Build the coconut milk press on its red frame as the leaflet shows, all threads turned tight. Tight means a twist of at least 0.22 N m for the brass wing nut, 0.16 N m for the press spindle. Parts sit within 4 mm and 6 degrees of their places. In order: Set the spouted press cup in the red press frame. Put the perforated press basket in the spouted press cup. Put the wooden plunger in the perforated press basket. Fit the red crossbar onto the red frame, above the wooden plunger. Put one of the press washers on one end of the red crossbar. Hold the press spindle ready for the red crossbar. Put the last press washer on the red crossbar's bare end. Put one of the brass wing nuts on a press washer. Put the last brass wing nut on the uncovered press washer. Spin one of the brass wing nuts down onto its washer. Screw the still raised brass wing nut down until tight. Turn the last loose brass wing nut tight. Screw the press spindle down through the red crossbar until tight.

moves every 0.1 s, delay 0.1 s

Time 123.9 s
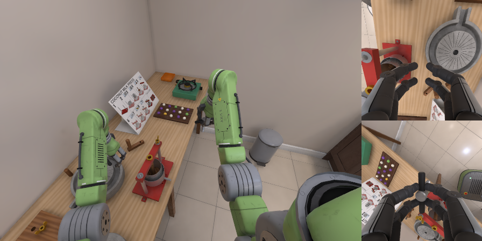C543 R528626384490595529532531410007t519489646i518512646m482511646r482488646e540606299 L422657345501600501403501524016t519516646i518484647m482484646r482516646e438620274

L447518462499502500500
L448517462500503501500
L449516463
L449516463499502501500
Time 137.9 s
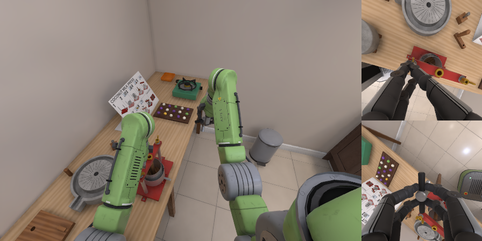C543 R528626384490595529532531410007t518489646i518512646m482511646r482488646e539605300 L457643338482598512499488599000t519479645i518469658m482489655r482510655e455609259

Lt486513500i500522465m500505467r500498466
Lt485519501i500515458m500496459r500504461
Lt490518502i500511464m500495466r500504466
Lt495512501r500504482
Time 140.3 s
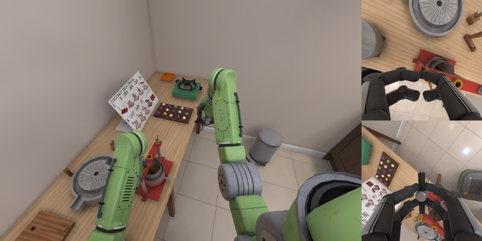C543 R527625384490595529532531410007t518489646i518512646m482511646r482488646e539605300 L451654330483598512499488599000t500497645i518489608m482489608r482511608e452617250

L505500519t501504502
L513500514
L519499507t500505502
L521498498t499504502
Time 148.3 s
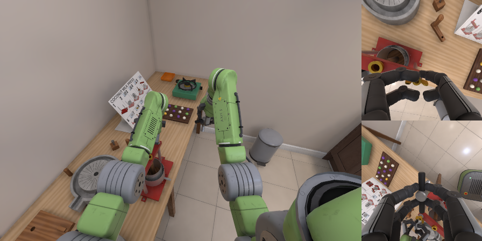C543 R528625384490595529532531410007t519489645i518512646m482511646r482488646e540605299 L464654381483598512499488599000t500500647i518489608m482489608r482511608e462599296

L513499506
L517498502
L519499495
L516499487
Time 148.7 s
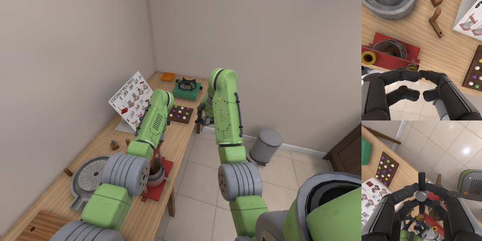C543 R528626384490595529532531410007t519489645i518512646m482511646r482488646e540605299 L471654383483598512499488599000t501500647i518489608m482489608r482511608e465595299

L511499480
L502499477
L494499478
L487500482t499497498
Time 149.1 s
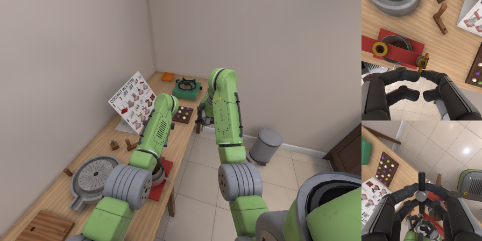C543 R528625384490595529532531410007t519489645i518512646m482511646r482488646e539605299 L474654376483598513499487599000t500503648i518489608m482489608r482511608e466601294

L481500488t500496498
L478500497
L478500505
L483500512
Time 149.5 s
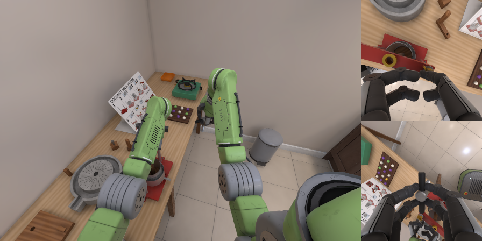C543 R527625384490595529532531410007t519489645i518512646m482511646r482488646e539605299 L467654373483598513499487599000t500499646i518489608m482489608r482511608e462605290

L488500517t501500500
L498500519
L507500518t500503502
L515499512
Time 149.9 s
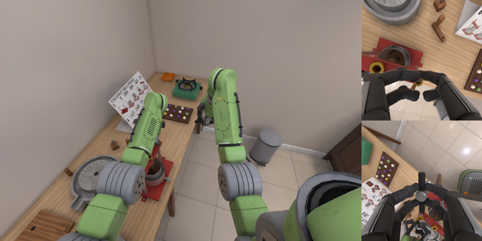C543 R528625384490595529532531410007t519489645i518512646m482511646r482488646e540605299 L464654381483598512499488599000t501496645i518489608m482489608r482511608e462600296

L519498505t499504502
L520498497t499504501
L518498489
L512499482t499502500
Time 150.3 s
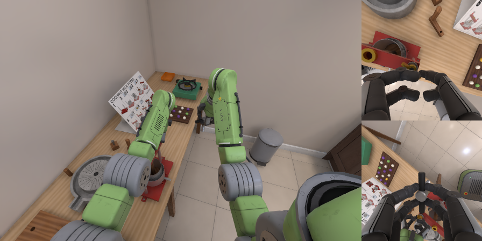C543 R528626384490595529532531410007t519489645i518512646m482511646r482488646e539605299 L472654382483598512499488599000t501501647i518489608m482489608r482511608e465596299

L505499478
L496500478t499498499
L489500480t500496499
L483500486t500496499
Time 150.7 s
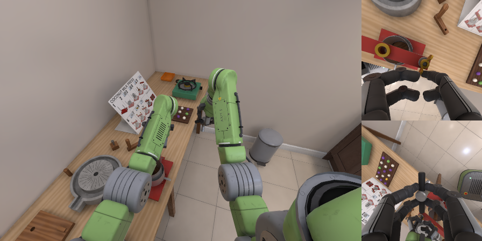C543 R527625384490595529532531410007t519489645i518512646m482511646r482488646e539605299 L473654375483598513499487599000t499505648i518489608m482489608r482511608e466602292

L479500493t501493497
L478500502t501494498
L480500510
L486500516
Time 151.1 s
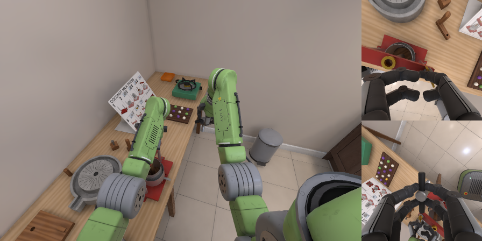C543 R527625384490595529532531410007t519489645i518512646m482511646r482488646e539605299 L465654374483598512499487599000t500497645i518489608m482489608r482511608e462605290

L495500519
L504499519t501503501
L512499515t500504502
L518498507t500505502
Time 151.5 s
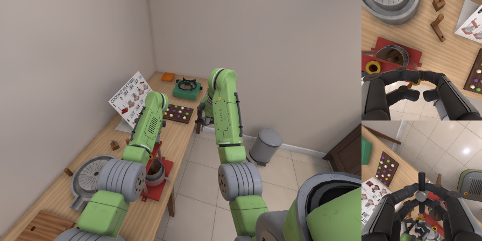C543 R528626384490595529532531410007t519489645i518512646m482511646r482488646e540605299 L465654382483598512499488599000t501496645i518489608m482489608r482511608e462599297

L521498499
L519499491t499504501
L515499484
L507499479
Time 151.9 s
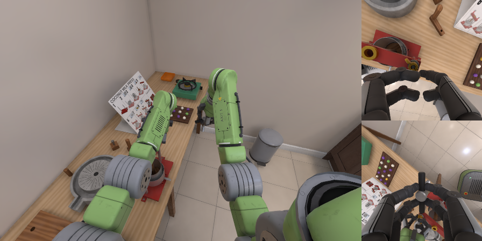C543 R528625384490595529532531410007t519489645i518512646m482511646r482488646e539605299 L473654381483598512499487599000t501502648i518489608m482489608r482511608e466596298

L499499477
L491500480t499497499
L485500484t500496498
L479500492t500495498
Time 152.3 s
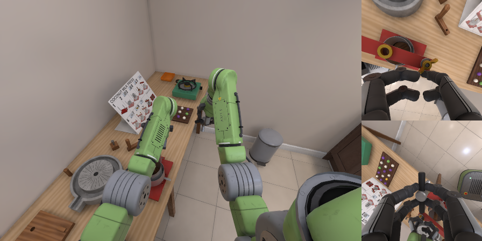C543 R527625384490595529532531410007t519489645i518512646m482511646r482488646e539605299 L472654374483598513499487599000t499504648i518489608m482489608r482511608e465604291

L478500499t501494498
L480500507t501494498
L483500514
L492500519
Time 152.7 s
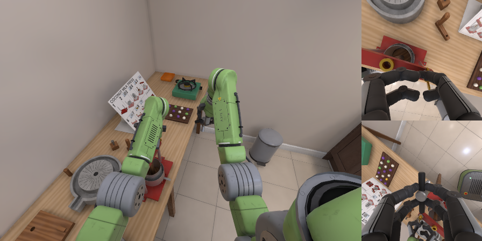C543 R527625384490595529532531410007t519489645i518512646m482511646r482488646e539605299 L464654375483598512499487599000t500496645i518489608m482489608r482511608e461605291

L501500520
L510499516t500504502
Rt499525486 L517499510t500505502e509481512
L520498502e510487505
